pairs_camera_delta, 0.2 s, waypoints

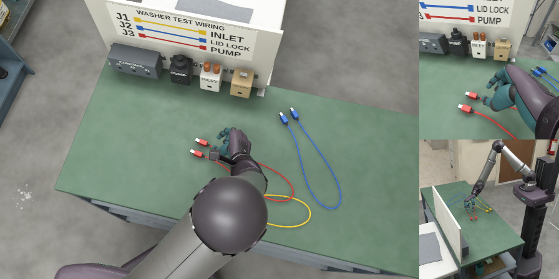R 25 8 980, -51 4 86, 38 -88 27, 10, tips 15 29 124, 15 64 125, 6 44 74, -10 40 66, -22 39 60. Base. Camera 987, 0 -35 -94

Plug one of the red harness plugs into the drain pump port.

position x=-21 y=+2 z=+28 grip=+1 thumb thumb_x=+0 thumb_y=+0 thumb_z=+0 index index_x=+0 index_y=+1 index_z=+0 middle middle_x=+0 middle_y=+0 middle_z=+0 ring ring_x=+0 ring_y=+0 ring_z=+0 little little_x=+0 little_y=+0 little_z=+0 | base forward=+0 left=+0 turn_left=+0.0
